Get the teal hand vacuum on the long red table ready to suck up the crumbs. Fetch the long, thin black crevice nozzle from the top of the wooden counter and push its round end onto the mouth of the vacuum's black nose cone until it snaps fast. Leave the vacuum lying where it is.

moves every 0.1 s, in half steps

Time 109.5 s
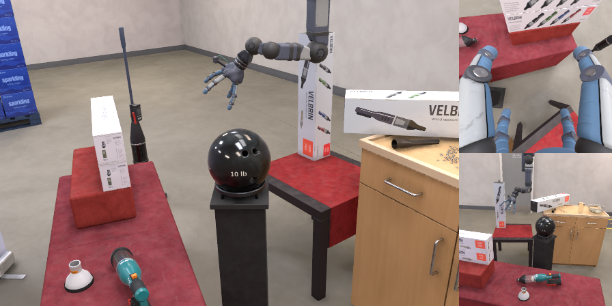C523 R480615688437577511554534577150t500414647i586500647m500586647r414500647e583577684

hold
B499502499
B497506496
B494512493
B492518489
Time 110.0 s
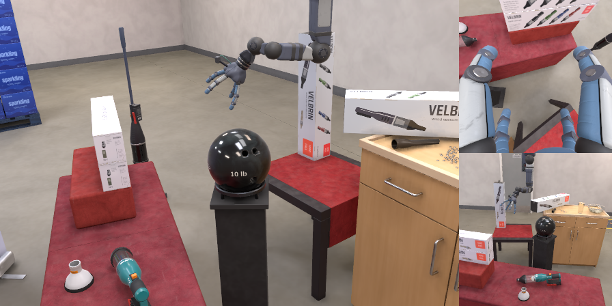C523 R482615687437577511555534576150t500414647i586500647m500586647r414500647e585577683

B489523485
B486529482
B484535479
B482540475
B480544472
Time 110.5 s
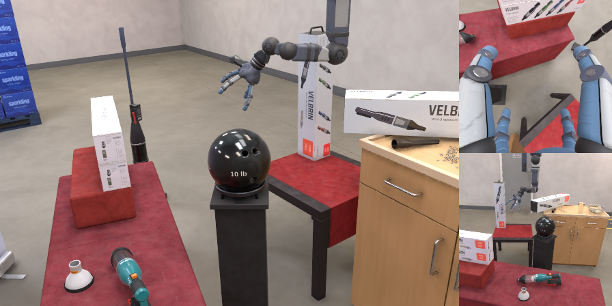C523 R497615683438577516561534572150t500414647i586500647m500586647r414500647e600577671

B478549470
B476553467
B475556465
B473559463
B472562462
